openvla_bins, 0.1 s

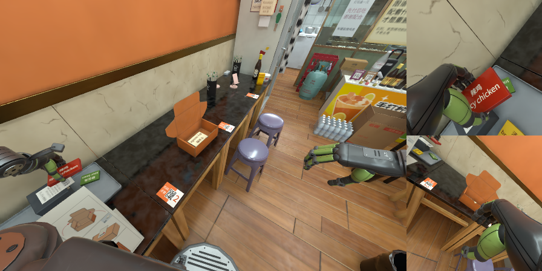R 335 109 386, -21 58 79, -77 -60 24, 56, tips 15 12 125, 21 82 125, 4 82 125, -12 83 121, -28 85 109. L -570 146 546, -2 73 69, 59 56 -58, 64, tips 16 -8 125, 21 -87 126, 4 -87 125, -13 -86 122, -28 -83 109. Base. Camera 648, 0 -72 -70

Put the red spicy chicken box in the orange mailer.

128 128 128 128 128 128 148 128 128 128 128 128 128 128 128 128 128 128 128 128 128 128 150 121 135 129 139 139 130 127 128 128 128 128 128 128 128 128 129 129 127 128 128 128 128 128 128
